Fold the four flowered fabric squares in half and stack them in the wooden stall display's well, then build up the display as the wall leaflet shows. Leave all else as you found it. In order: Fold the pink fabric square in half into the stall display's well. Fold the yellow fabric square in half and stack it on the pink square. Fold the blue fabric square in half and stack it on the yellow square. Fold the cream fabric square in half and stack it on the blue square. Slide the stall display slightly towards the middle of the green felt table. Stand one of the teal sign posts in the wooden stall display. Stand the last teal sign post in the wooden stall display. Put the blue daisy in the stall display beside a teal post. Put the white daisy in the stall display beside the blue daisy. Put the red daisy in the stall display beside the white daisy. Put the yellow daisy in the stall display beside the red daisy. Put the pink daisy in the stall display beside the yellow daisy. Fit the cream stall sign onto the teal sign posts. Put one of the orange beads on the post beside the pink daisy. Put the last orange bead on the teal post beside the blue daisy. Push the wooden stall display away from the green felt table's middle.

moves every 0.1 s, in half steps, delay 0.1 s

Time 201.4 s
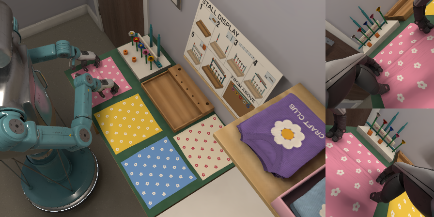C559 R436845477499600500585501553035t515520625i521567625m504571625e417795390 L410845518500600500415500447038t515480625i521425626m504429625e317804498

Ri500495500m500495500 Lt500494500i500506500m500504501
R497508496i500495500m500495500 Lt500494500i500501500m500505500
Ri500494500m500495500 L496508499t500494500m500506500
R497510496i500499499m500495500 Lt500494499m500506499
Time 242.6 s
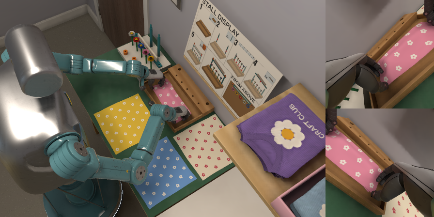C559 R524842437503600502587497549030t515525625i521570625m504569625e474796356 L497842487502600501412502452030t515475625i521431625m504431625e402794483

Lt501501500
L498508500
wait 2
Rt500505500i500495500m500495500 Lt500494500i500505500m500505500
hold
Rt500506500i500494500m500495500 Lt500493500i500505500m500505500
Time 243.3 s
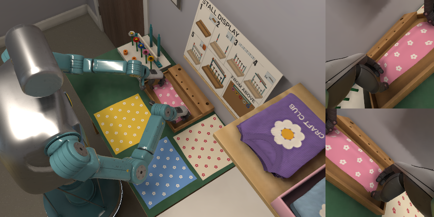C559 R524842437502600501587498549029t515525625i521569626m504568625e475796356 L497842487502600501412502452029t515476625i521431625m504432625e402794483

Rt500507500i500494500m500495500 Lt500494500i500507500m500505500
Rt500507499i500494500m500495500 Lt500494500i500502500m500505500
Rt500509499i500494500m500495500 L498510498t500494499m500505500
Rt500509499i500494500m500495500 Lt500494500m500505500
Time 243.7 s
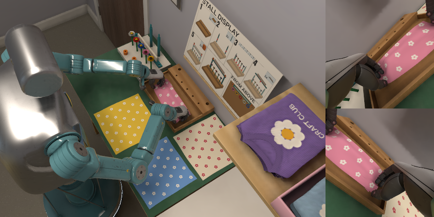C559 R524842437501600501587498549021t515526625i521562626m504562625e475796356 L498842487502600501412502452018t515468625i521434626m504437625e402793483

R504506499i500493500m500495500 Lt500495500m500505500
Rt501510499i500493500m500495500 Lt500496500i500501499m500506500
R504506499t501511499i500492499m500495500 Lt500494499m500506499
Rt501510499i500492498m500495500 Lt500493499m500506499
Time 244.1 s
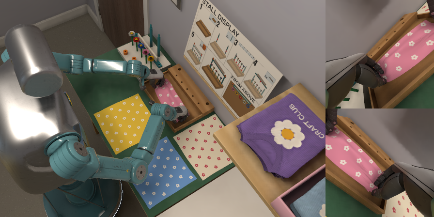C559 R524842437501600501587498549010t515530626i521555627m504555626e475796356 L498842487502600501412502452009t515462625i521433626m504444626e402794483

Rt500509499m500494500 Lm500501499
Rt500510499m500494500 Lt500494500
Rt500511499
Rt500512498 L498510500t500495499
